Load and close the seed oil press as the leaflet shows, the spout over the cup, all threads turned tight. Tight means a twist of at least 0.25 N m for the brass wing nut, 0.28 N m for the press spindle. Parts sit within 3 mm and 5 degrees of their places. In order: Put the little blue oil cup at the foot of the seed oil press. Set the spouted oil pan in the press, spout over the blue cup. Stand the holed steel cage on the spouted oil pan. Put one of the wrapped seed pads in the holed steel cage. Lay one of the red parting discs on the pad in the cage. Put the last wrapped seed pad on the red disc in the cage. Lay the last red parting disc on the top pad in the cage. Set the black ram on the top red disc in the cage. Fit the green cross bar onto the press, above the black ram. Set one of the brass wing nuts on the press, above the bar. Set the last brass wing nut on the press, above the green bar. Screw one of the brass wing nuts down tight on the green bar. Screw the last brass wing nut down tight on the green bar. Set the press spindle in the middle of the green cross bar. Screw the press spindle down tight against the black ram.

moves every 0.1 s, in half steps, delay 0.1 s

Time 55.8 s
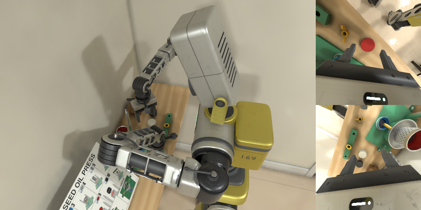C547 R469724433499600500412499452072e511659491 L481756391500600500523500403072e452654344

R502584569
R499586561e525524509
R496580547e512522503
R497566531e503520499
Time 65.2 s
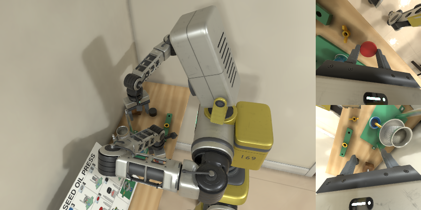C547 R462716432499600500412499452072e505655486 L481755392500600500523500403047e450661340

R548546588e586514543 L476446520
R532556589 L471434524e502454496
R515564588 L470428524
R504572588 L470428524
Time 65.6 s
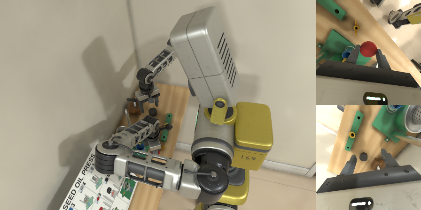C547 R471727451500600500412500452072e524659496 L476742396500600500523501403047e450654338

R500576583 L469430525
R498576578 L469430525
R499574561 L464432526
R499564541 L459436528
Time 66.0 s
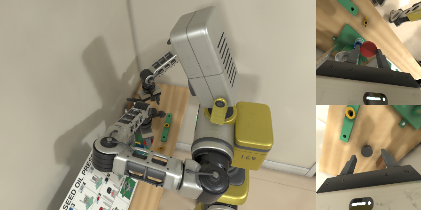C547 R472744469500600500412500452072e532664499 L469726402500600500523500403047e451646337

R500538520 L451442526
L445452525e506484507
R498500499 L436466526e505492513
L428482524e503506517
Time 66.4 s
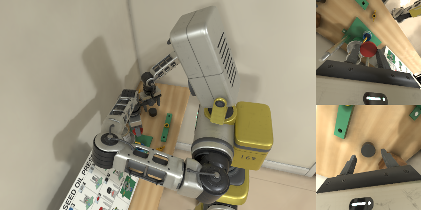C547 R472751473500600500412500452072e532667498 L457714408500600500523500403047e452642337

L424498523e502518521
L427512520e502524525
L448524514
L471530507
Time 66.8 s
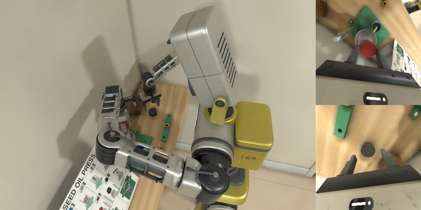C547 R472751473500600500412500452072e532666498 L441715413500600500523500403047e452645342

L488520503
hold
hold
hold
R502512501 L500504500
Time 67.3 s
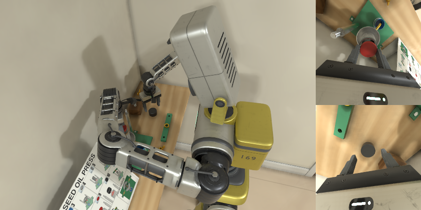C547 R472751473500600500412500452072e532666498 L439718413500600500523500403047e452649344

R501524503 L499508502
R501532503 L499512502
R499534502 L498514499
R500530500 L500514500
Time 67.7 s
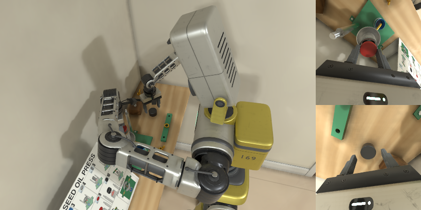C547 R472755473500600500412500452072e531668498 L439720414500600500523500403047e452650344

R500522500 L500512500
R502514501
R500506500 L500504500
hold
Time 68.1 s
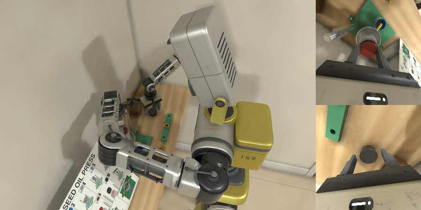C547 R472760473500600500412500452072e530670497 L439722414500600500523500403047e452651344

hold
R500500500500500500467 L500500500500500500512
hold
hold
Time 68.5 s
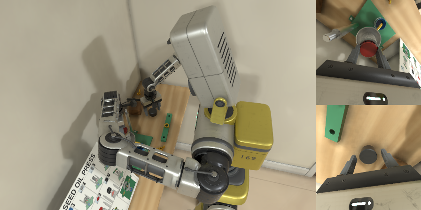C547 R472761473500600500412500452072e530670497 L439722414500600500523500403058e452651344

hold
R500498500
R500492500
R500482500
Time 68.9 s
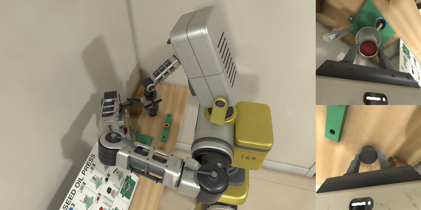C547 R472760473500600500412500452048e530670497 L439722414500600500523500403059e452651344

R500472500
R500468500
R500474500
R500484500
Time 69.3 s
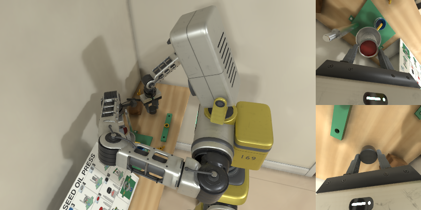C547 R472755473500600500412500452048e532668498 L439722414500600500523500403059e452651344

R499492502
hold
R500500500
hold
R500496496500502500500 L503496497
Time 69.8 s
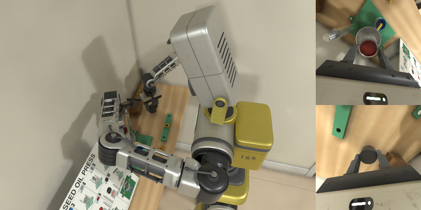C547 R472753473500600500412500452048e532668498 L439722414500600500523500403059e452651344

R500476480500506500500 L514478489
R501454463500508500500 L527460475
R502436448500512500500e493474501 L548458452
R501424439500514500500e487474499 L566464436e493454433
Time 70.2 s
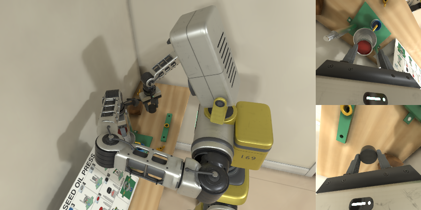C547 R472746468500600500410500457048e532666498 L443717409499600500523500403059e451648341

R501420435500516500500e484478497 L576472429e497454433
R501422435500516500500 L579476428e501462435
R498422436500516500500 L578480425e504470438
R495424434498516499500 L575480426e507472442
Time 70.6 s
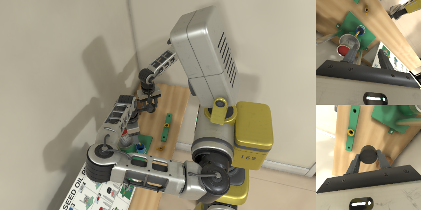C547 R472729453499600500405499468048e528661498 L460711394499600501523501403059e451638326

R486430430498516499500 L568482436e508476453
R471438428501518498500 L556486449e508482464
R454452427501518498500 L531492470e505490480
R442466425500518500500 L509498491
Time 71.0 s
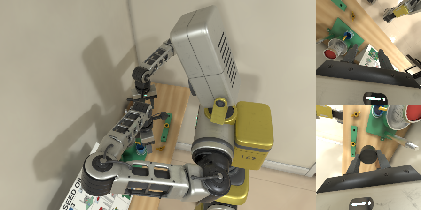C547 R467714438500600501402500481048e516655493 L473707381499600501523501403059e452633315

R432482432499518502500
R424492435499516502500
R421502438499516502500
R423512441499516502500
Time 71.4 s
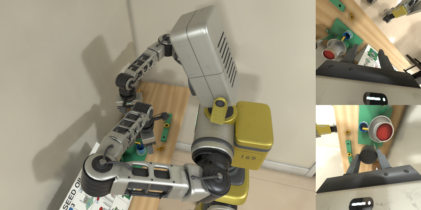C547 R451710422500600500400500494048e498652480 L473707380500600500523500403059e452632314

R437524454499512502500
R457530469499508502500
R478522486
R493508497500502500500
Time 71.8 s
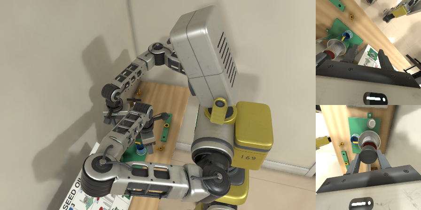C547 R440715413500600500400500502048e487655468 L473707380500600500523500403059e452632314

hold
hold
R502506501
R501512503
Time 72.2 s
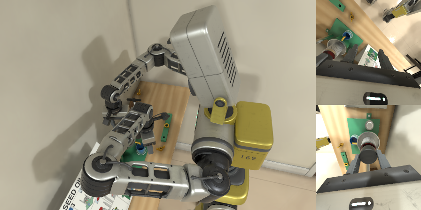C547 R439716413500600500400500503048e487655467 L473707380500600500523500403059e452632314

R501516503
R500516500
R500516500
R500512500
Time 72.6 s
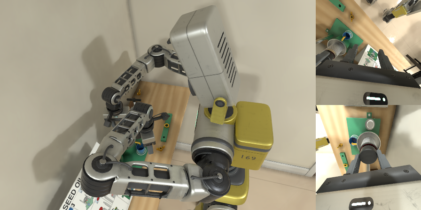C547 R439719413500600500400500503048e487657467 L473707380500600500523500403059e452632314

R500508500
R500504500500500500513
R500502500
hold
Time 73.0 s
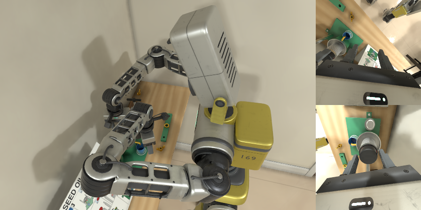C547 R439721414500600500400500503061e487658467 L473707380500600500523500403059e452632314

hold
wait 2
R500468500
R504438502
R519436511500504500500
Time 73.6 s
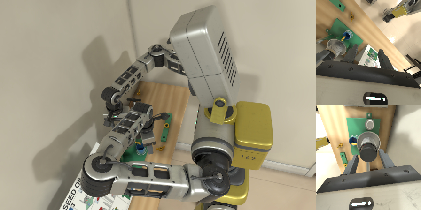C547 R439716414500600500400500503061e487657467 L473707380500600500523500403059e452632314

R538456524500506500493
R558492537500506500500e539488549
R575524547500508500500e553504561
R582540552500508500500e563516566
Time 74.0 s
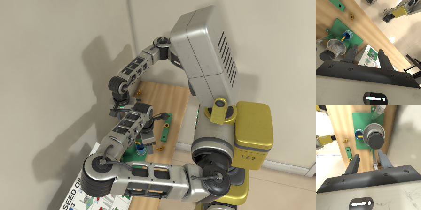C547 R449710420500600500400500507054e493652474 L473707380500600500523500403059e452632314

R584544553501508498500e567516561
R584542553501508498500
R584540553500508500500
R584542553500508500500
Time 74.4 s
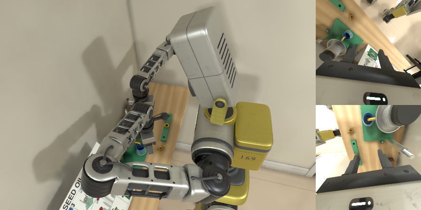C547 R468719431499600500401499513054e508655488 L473707380500600500523500403059e452633314

R584544551501508498500
R581548550501508498500
R572558546498506499500
R548578530500506500500
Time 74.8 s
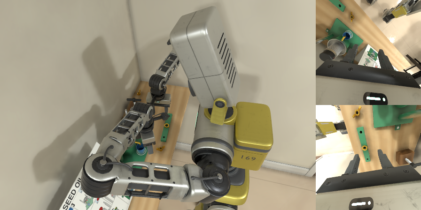C547 R486730442500600500402500519054e528660497 L473707380500600500523500403059e452633314

R524592515
R508590506501502498500e485528493
R504574502e483522494
R502542501e488510497
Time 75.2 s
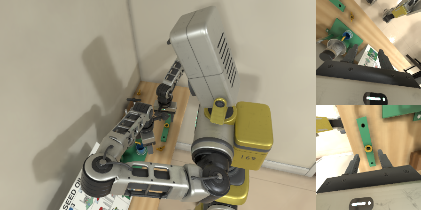C547 R491749446500600500402500522054e533667499 L473707380500600500523500403059e452633314

R500514500
hold
hold
R499512502
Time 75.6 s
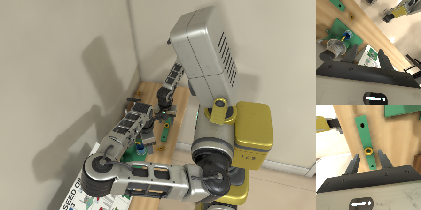C547 R492753446500600500402500522054e531668498 L473707380500600500523500403059e452632314

R499526502
R502536501
R500538500
R499534502
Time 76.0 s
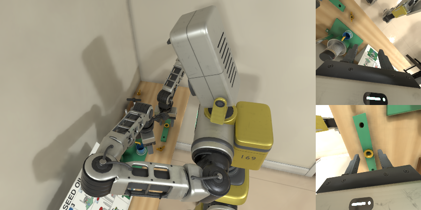C547 R492759446500600500402500522054e530670497 L473707380500600500523500403059e452632314

R500526500
R500516500
hold
R500502500
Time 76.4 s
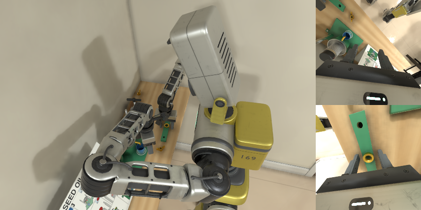C547 R491764446500600500402500522054e529673497 L473707380500600500523500403059e452632314

R500500500500500500460
R500500500500500500460
R500500500500500500460
hold
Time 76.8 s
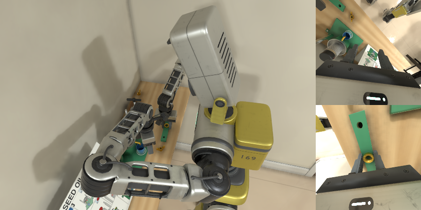C547 R492764446500600500402500522030e529673496 L473707380500600500523500403059e452632314

R500498500
R500492500
R500482500
R498470499 L501500498
R498466499
R500468500
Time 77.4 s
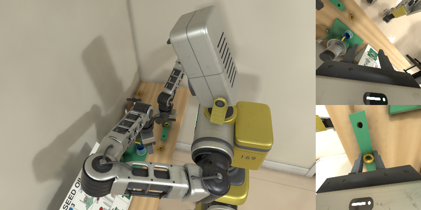C547 R492761446500600500402500522030e530672497 L473707380500600500523500403059e452632314

R500476500
R500488500
hold
hold
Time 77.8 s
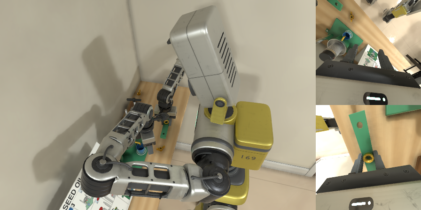C547 R492756446500600500402500522030e531670498 L473707380500600500523500403059e452632314

R492468494
R482440487500502500500
R464424477
R450420469500502500500e451470487
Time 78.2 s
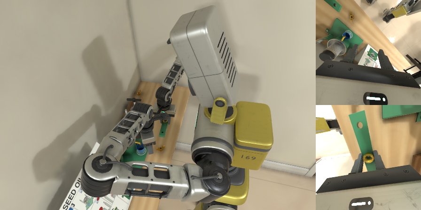C547 R490750445500600500403500523030e531668498 L473707380500600500523500403059e452632314

R440418462
R437422460500502500500 L501502503500500500482
R437424460 L505516513
R437426460499502502500 L508534526500498500500
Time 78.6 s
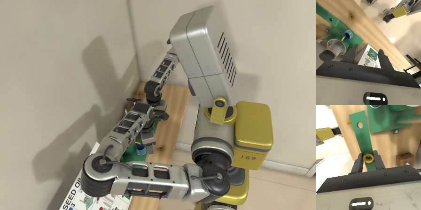C547 R477733437501600500403501524030e518662494 L473707380500600500523500403059e452633314

R437426460499504502500 L510548537500496500500
R437424460 L513558545500496500500
R437424460 L514562548500496500500
R437426460500502500500e447462452 L514562548
